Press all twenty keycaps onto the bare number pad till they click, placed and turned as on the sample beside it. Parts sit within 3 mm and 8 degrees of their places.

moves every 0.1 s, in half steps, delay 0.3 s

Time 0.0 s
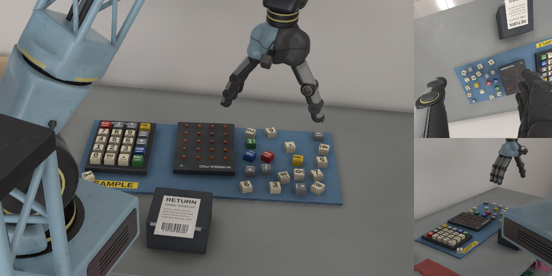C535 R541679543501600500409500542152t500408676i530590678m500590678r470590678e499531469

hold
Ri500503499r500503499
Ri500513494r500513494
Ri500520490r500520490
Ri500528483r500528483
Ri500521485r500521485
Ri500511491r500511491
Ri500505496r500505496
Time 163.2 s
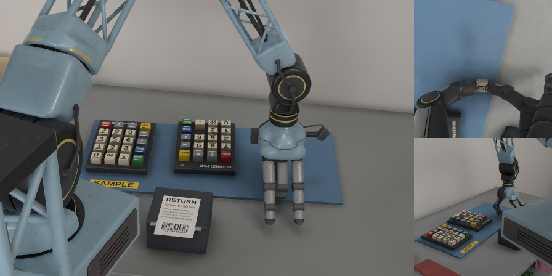C535 R547737546500600498504498400021t500476658i530625657m500520660r470624657e483573536

R500500500t500502498i500496504m500496497r500497503
R499496502500498500500t500503498i500493506m500494497r500494505
R494474508500486500500r500493506
R486452514500472500500t500504498m500494498r500493506
R475440528500448500500i500495504m500493497r500492506
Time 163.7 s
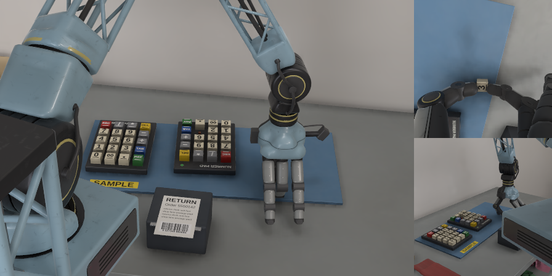C535 R547737546500600498504498400016t500478658i530624658m500517660r470624657e483573536

R462446541500424500500t500505498i500494504r500494504
R455466549500408500500t500506497i500494504m500492496r500496503
R453488552500404500500i500495504m500491496r500495503
R452500554502402501500t500507497i500493504m500490495r500494504
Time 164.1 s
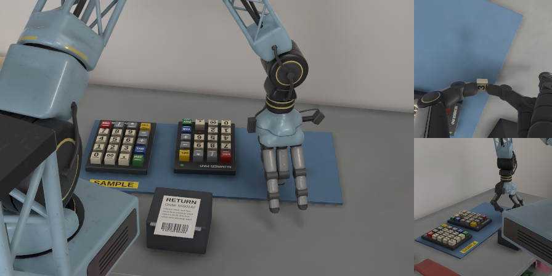C535 R545729549501600498525498403015t500478658i530617663m500517660r470616665e479566533

R452500554500402503500
R453498552500402500500t500508496i500497502m500488494r500494503
R455500553500402500500i500495503m500487494r500495503
R452500554502402501500t500509496i500493504m500487493r500495503
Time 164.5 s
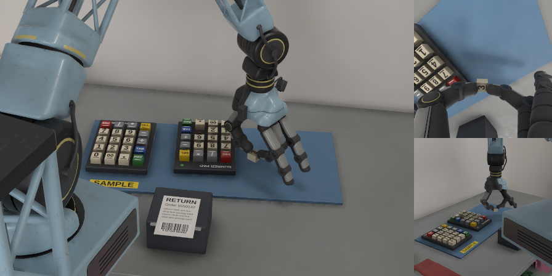C535 R534725562502600499586498450015t500478658i530608670m500517660r470608670e477560528

R453500552502402501500i500495503m500486492r500494503
R453500552502402501500t500509495i500496502
R452500554502402501500i500496502r500496502
R453500552500402500500i500497501r500496502
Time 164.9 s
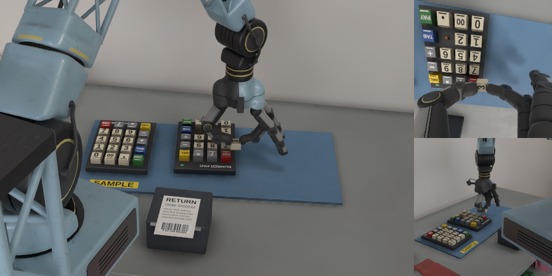C535 R524725573502600500598498520015t500478658i530601673m500517660r470602673e478559527

R456502552500402500500i500497501
R456506552500406503500i500497501
R460512547500416503500
R471512533502436501500
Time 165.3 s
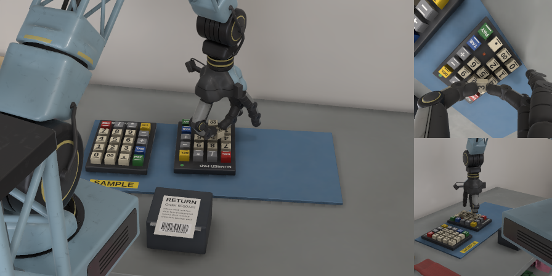C535 R514725584502600501560498580015t500478659i530597675m500517660r470596676e481560527

R480512522500458500500
R491506511500482500500
R497504503
hold
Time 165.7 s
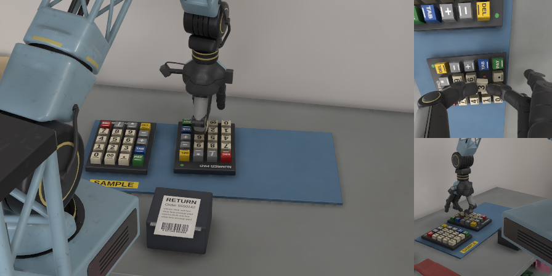C535 R506727593500600502512498599015t500478659i530595676m500517660r470595676e484563528

hold
hold
R500508497
R501516496
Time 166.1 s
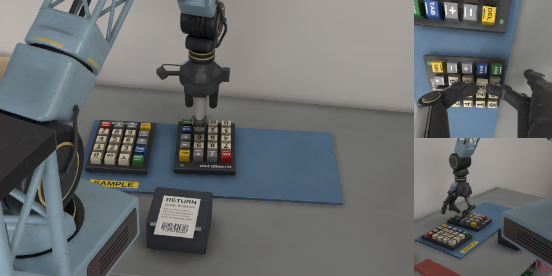C535 R505728594500600501504499600015t500478659i530595676m500517660r470595676e485564529

R501520496
R501516498
R500508500
hold
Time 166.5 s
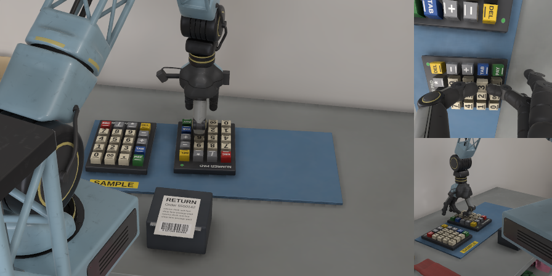C535 R505730593500600501504499600015t500478659i530595676m500517660r470595676e485566530

hold
Rt500505498m500492497
R500504500t500500501m500499500
Rt500499500m500501500
hold
Rt500498500m500502500
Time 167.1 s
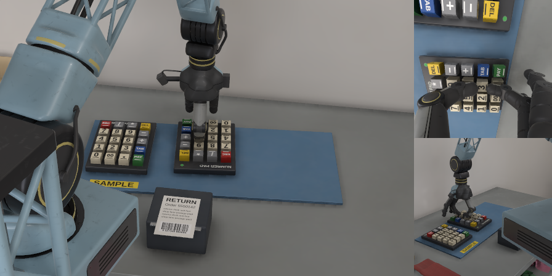C535 R505731593500600501505499600015t500478658i530595676m500517660r470595676e485566530

R500500500t500497500
R500492500t500495501m500505500
R500484503503498500500t500494501
R500484513506498499500t500498501i500510495r500510495
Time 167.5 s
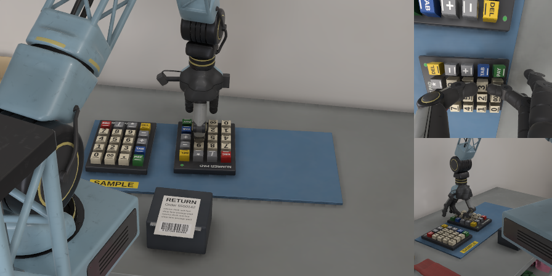C535 R505731593500600501505499600017t500478657i530595676m500518660r470595676e485566530

R501490521510500500500t500501500i500517491r500517491
R501500527513500500500i500517490r500522486
R500506526513500500500i500516489
R497520513t500501500i500513490r500512491
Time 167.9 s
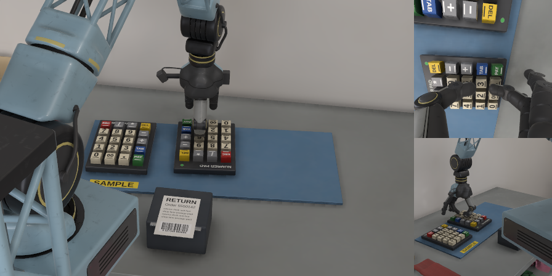C535 R505729595500600503504497600026t500473658i530597675m500522660r470597675e485565529

R500532500i500510492r500508494
R501534493i500506495r500505496
R501534496
R501534498500500500500t500498504m500499500
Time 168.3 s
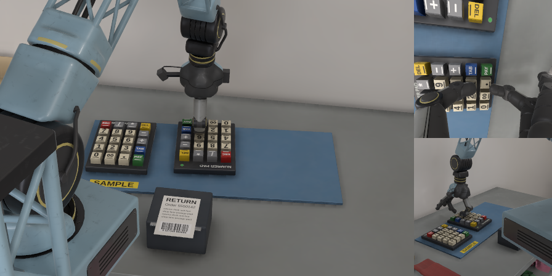C535 R505731599500599510504490599023t500476657i530620661m500522660r470621660e487567530

Rt500497506
hold
Rt500496507
R501526498t500491508m500502502
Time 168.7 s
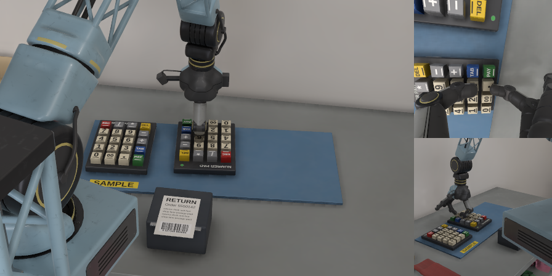C535 R505732598500600509504491599022t500478654i530624658m500524659r470624658e487567530

R500502500t500486508m500506502r500501499
R498474499t500480508m500512502
R498462496t500473510i500501499m500513504
R499456492t500478510m500512508
R494446475t500490510m500508511
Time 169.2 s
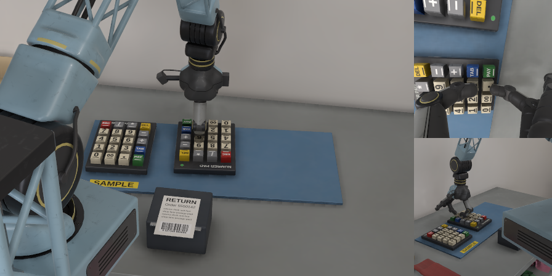C535 R505731599500600509504491600029t500474657i530624658m500527660r470624658e486566529

R488428454t500497511m500506512
R479416424t500498507m500510509r500502498
R475416403t500495504m500511506
R471424392t500492501m500512503
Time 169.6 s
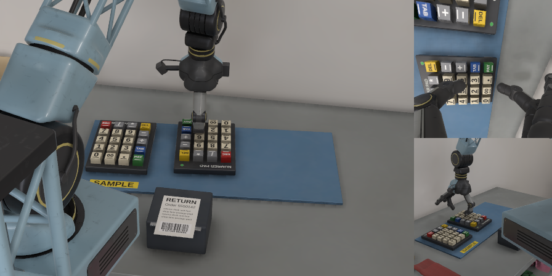C535 R505722596500599510504490599067t500451668i530625657m500541669r470623658e485559524

R470430391t500492500m500510501
R470440391t500494500
R470452391
R473466393
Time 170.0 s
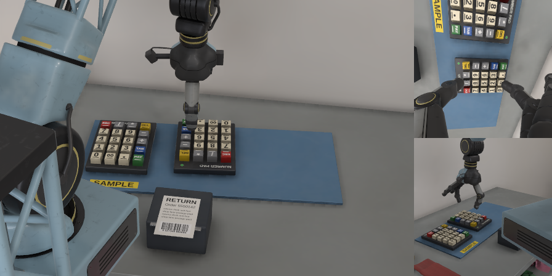C535 R499703575501599511504489599088t500443676i530625657m500555679r470623659e478537502

R475478403
R481490428
R487496456
R494500479
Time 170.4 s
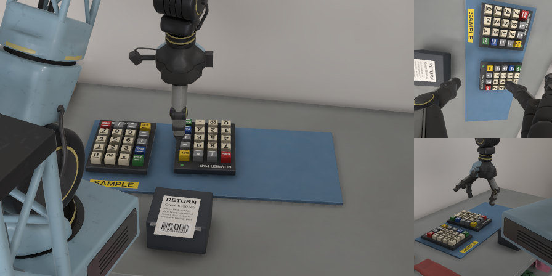C535 R494695555501599511504488599096t500439676i530625657m500559678r470623659e473528489

hold
hold
hold
hold
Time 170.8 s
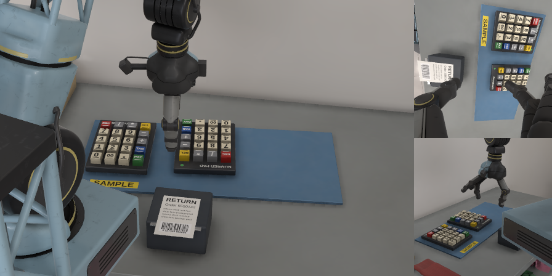C535 R491693544501599511504489599097t500439676i530625657m500559678r470623659e471524482

R501500498
hold
hold
hold
hold
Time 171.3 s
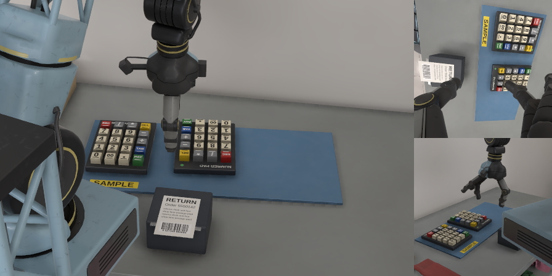C535 R491693544500599510504490599097t500439676i530625657m500559678r470623659e471524482

hold
hold
hold
hold
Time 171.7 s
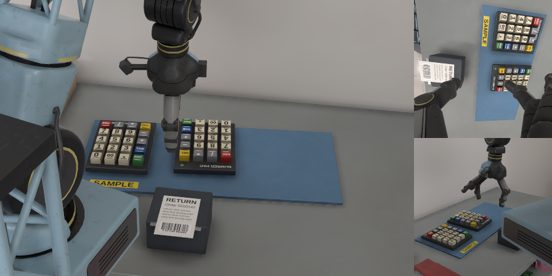C535 R491693544500599510504490599097t500439676i530625657m500559678r470623659e471524482

hold
hold
hold
hold
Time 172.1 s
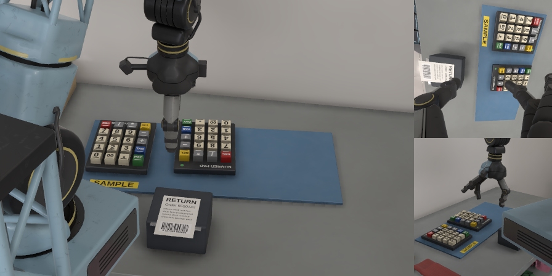C535 R491693544500599510504490599097t500439676i530625657m500559678r470623659e471524482

done
